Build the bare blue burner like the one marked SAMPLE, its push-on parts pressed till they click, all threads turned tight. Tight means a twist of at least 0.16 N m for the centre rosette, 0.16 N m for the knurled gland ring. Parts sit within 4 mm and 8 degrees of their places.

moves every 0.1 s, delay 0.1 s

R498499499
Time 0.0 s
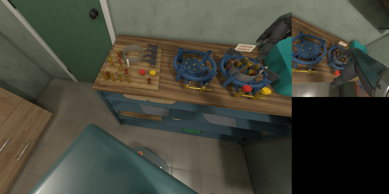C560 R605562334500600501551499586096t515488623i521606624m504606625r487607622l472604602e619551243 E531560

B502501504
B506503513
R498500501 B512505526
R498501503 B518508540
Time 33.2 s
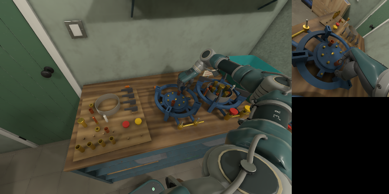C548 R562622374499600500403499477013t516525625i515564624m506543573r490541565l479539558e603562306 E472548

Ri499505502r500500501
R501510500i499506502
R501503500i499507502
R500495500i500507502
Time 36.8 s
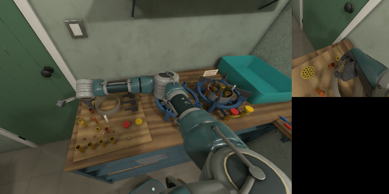C549 R424627345501600500438501578021t515522625i515572626m506544574r490540566l479539559e524575330 E472548

hold
R499500499501501500500
R500500499
R499500499500500500500
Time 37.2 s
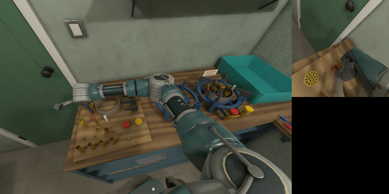C549 R421630344501600501439500580021t515522625i515572626m506544574r490540566l479539559e519577329 E472548

R500500499
hold
hold
hold
R500507499t500506500i500494500
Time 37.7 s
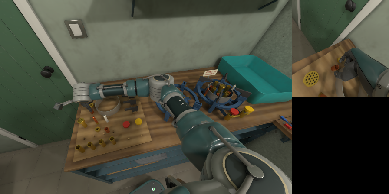C549 R421630344501600500439500579021t515522625i515572626m506544574r490540566l479539559e520577329 E472548

R500515499
R500517498t500506500i500494500
R500514498t500505500i500494500
R500508498t500505500i500494500
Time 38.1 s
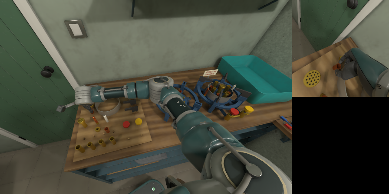C549 R421635344501600500439500579013t515528625i516566626m506544574r490540566l479539559e520580328 E472548

Rt499505500i500494500
Rt500502499i500497499
Rt501506498i501493498m500500498r500500499l500500499
Rt501508497i501492497m500500497r500500497l501500497
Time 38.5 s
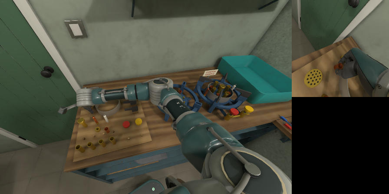C549 R421637344501600501439500579008t515530625i515562626m506544574r490540566l479539559e520581328 E472548

Rt501509498i501492498
Rt501512497i501489497m500500497r500500497
Rt503522493i504480492m500500497r500500497l500500498
Rt504532486i506469485m500500497l500500498
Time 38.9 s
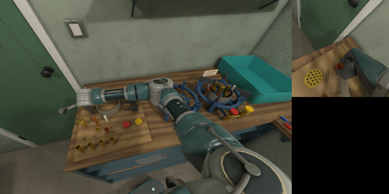C549 R421637344501600501439500579007t515531624i515561626m506544571r490540563l479539557e520581328 E472548

Rt504533485i506468484m500500497r500500497l500501498
R499499499t505533485i505468484m500500497r500500497l501501498
R499497499m500500497l501501498
R500494499t508532486m500500497r500501498l500501498e499494502
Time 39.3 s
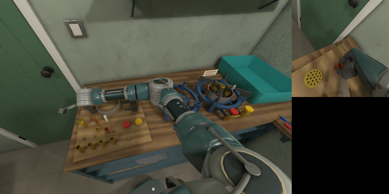C549 R421637344501600501439500579005t513533624i516560625m506544567r491540559l479540554e520581328 E472548

R500489499m500500497r499501498
R500484499
R503474499t507533485m500501498r499501499l500501499
R510466499
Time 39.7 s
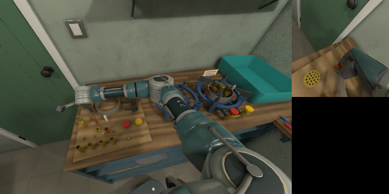C549 R421633344501600501439500579005t514532624i516560625m506544564r490541557l479541552e520578329 E472548

R525460501500501500500
R540459502r500501499e537479510
R552465503500501500500e549480508
R559473503500502500500e557484504
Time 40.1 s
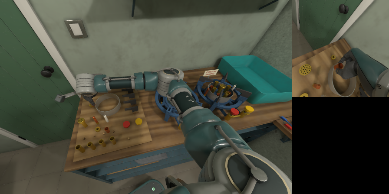C549 R432617345500600501440500580006t515532624i516560625m507545563r490542557l478542551e530571332 E472548

R563480503500502500500
R564485503500502499500
R565490503500502499500
R566494502500502499500
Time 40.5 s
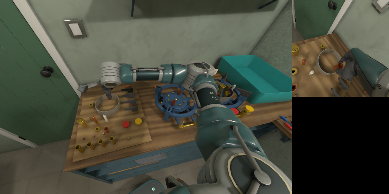C549 R458607347500600501443499582006t515532624i516560625m507545563r490542556l478542551e556565332 E472548

R566496503500502500500e565490474
R566497503500502500500
R566499503500502499500
R566502503500502499500
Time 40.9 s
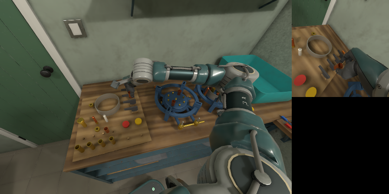C549 R487605349499600501445498584005t515532624i516560625m507545563r490542556l478542551e584561321 E472548

R565504503500502500500
R565505503500502500500
R565506503500502500500
R565508504500502500500
